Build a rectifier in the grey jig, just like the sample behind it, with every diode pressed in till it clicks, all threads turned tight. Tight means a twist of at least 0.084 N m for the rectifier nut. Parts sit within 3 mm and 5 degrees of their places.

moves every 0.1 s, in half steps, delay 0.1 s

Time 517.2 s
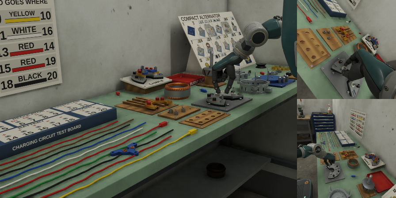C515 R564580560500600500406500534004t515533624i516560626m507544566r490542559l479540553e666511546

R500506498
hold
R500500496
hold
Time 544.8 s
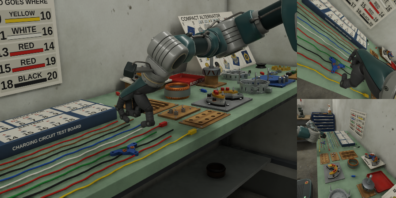C515 R489581462501600500427501568029t516517607i516577608m506544574r490540566l478539560e557532510

R498544494e515540481
R502524500e516528493
hold
hold
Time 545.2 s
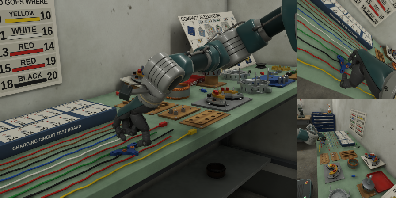C515 R488589460501600500427500569029t516517607i516577608m506544574r490540566l478539560e559537507

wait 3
R502500502
hold
hold
R502498498
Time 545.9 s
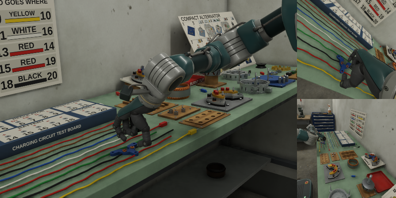C515 R488589461501600500427500569029t516517607i516577608m506544574r490540566l478539560e560537507

hold
R502500498
R502508498
R502520498
R500524498
R502524498e512520491
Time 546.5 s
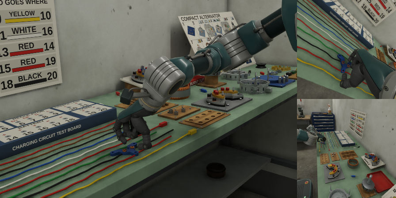C515 R488592461501600500427500569029t516517607i516577608m506544574r490540566l478539560e560539507

R502520498e514524491
R502516500e512520491
Re508512496
hold
